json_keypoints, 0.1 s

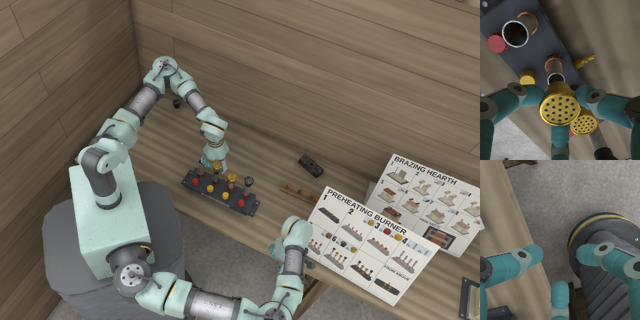R 515 -220 990, -1 0 -100, -100 1 1, 36, tips 0 -26 146, 23 13 146, -23 13 147. L 423 211 1011, 9 -3 -100, 71 70 5, 33, tips 0 24 147, 22 -13 147, -21 -12 146. Base. Camera 97 -568 2232, 28 51 -81, 93 -35 10
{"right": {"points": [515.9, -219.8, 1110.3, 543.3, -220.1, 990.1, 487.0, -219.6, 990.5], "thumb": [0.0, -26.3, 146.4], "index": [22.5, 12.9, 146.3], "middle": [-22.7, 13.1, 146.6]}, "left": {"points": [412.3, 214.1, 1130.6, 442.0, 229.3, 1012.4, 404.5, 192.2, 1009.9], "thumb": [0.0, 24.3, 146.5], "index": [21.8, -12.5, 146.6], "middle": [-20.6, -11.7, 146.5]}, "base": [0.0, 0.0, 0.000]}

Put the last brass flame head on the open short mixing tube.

{"right": {"points": [516.0, -220.0, 1110.3, 543.4, -220.0, 990.2, 487.0, -219.5, 990.5], "thumb": [0.0, -25.9, 146.3], "index": [22.4, 12.7, 146.3], "middle": [-22.4, 13.0, 146.5]}, "left": {"points": [412.1, 213.9, 1127.8, 436.5, 223.8, 1009.2, 409.7, 197.4, 1007.5], "thumb": [0.0, 16.2, 143.5], "index": [11.7, -6.3, 142.6], "middle": [-12.2, -6.7, 143.2]}, "base": [0.0, 0.1, 0.000]}
